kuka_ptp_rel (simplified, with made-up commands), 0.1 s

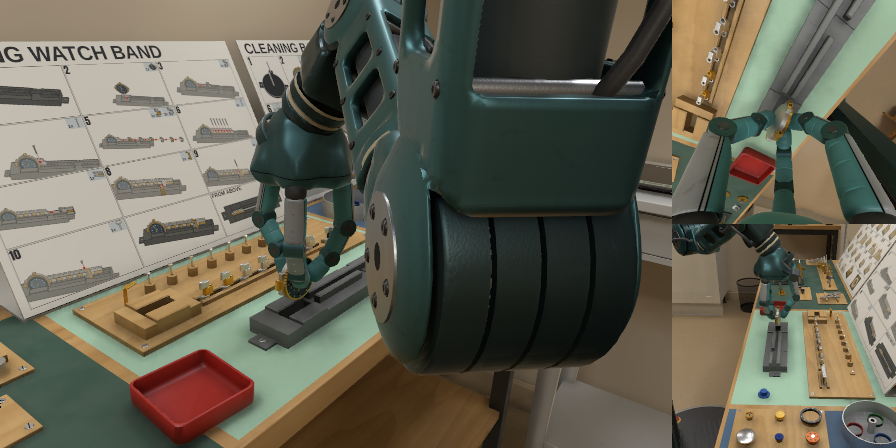R joints 66 -5 122 27 -87 140, 248 -258 65, 0 0 -100, -94 35 0, 11, tips 0 -20 153, 10 6 152, -9 5 152. Torso joints 779. Base. Camera 88 206 295, 25 -90 -35, -96 -28 3

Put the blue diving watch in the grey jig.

PTP_REL {A1 0.02, A2 -0.19, A3 -0.73, A4 0.05, A5 0.82, A6 -0.44}
GRIP(0.4)
